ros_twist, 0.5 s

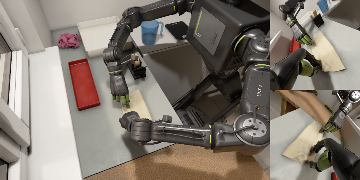R 496 19 21, 0 1 -100, 5 100 1, 36, tips 15 21 124, 24 72 125, 7 72 126, -10 40 66, -22 39 60. L 506 197 36, 0 -1 -100, -2 100 -1, 0, tips 15 -38 125, 24 -49 125, 6 -50 125, -10 -42 56, -22 -42 51. Base. Camera 638 548 743, -23 -60 -77, -94 35 1

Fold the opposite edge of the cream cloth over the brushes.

right_twist: {linear: {x: -0.001, y: 0.000, z: -0.014}, angular: {x: 0.00, y: 0.00, z: 0.00}}
right_gripper: {position: 0.036}
right_thumb: {thumb_x: 0.000, thumb_y: 0.002, thumb_z: 0.000}
right_index: {index_x: 0.000, index_y: 0.000, index_z: 0.000}
right_middle: {middle_x: 0.000, middle_y: 0.000, middle_z: 0.000}
right_ring: {ring_x: 0.000, ring_y: 0.000, ring_z: 0.000}
right_little: {little_x: 0.000, little_y: 0.000, little_z: 0.000}
left_twist: {linear: {x: 0.000, y: 0.000, z: 0.000}, angular: {x: 0.00, y: 0.00, z: 0.00}}
left_gripper: {position: 0.001}
left_thumb: {thumb_x: 0.000, thumb_y: 0.000, thumb_z: 0.000}
left_index: {index_x: 0.000, index_y: 0.000, index_z: 0.000}
left_middle: {middle_x: 0.000, middle_y: 0.000, middle_z: 0.000}
left_ring: {ring_x: 0.000, ring_y: 0.000, ring_z: 0.000}
left_little: {little_x: 0.000, little_y: 0.000, little_z: 0.000}
cmd_vel: {linear: {x: 0.000, y: 0.000}, angular: {z: 0.000}}
